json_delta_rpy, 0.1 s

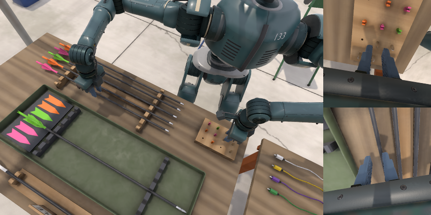R 273 -555 867, 0 0 -100, -95 31 0, 22. L 363 15 876, 0 0 -100, -95 30 -1, 20. Base. Camera 664 -260 1517, -50 -1 -87, -17 98 9

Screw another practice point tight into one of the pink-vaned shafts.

{"right": {"position": {"x": -3.2, "y": -1.2, "z": -1.5}}}
